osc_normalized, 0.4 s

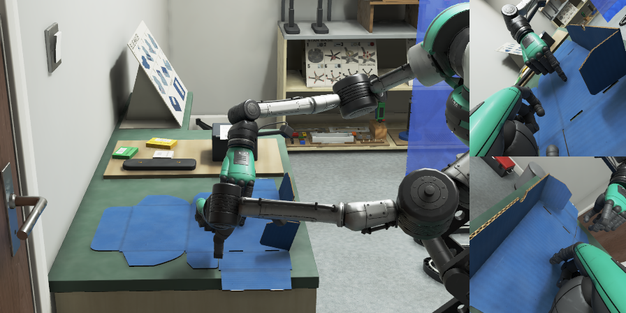R 564 -60 14, 12 0 -99, 0 100 0, 68, tips 16 -10 122, 15 102 125, 7 44 74, -10 40 66, -21 39 60. L 612 136 38, 17 -32 -93, 4 95 -32, 28, tips 16 -17 106, 16 -76 107, 6 -43 74, -10 -40 66, -22 -39 60. Base. Camera 591 1396 682, -1 -94 -35, -100 1 -1

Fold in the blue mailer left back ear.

[0.000, 0.000, 0.000, 0.000, 0.000, 0.000, -0.11, 0.000, 0.000, 0.000, 0.000, 0.000, 0.000, 0.000, 0.000, 0.000, 0.000, 0.000, 0.000, 0.000, 0.000, 0.000, 0.102, 0.126, -0.193, 0.156, -0.032, 0.030, 0.43, 0.000, 0.000, 0.000, 0.000, 0.000, 0.000, 0.000, 0.000, 0.000, 0.000, 0.000, 0.000, 0.000, 0.000, 0.000, 0.000, 0.000, 0.000]
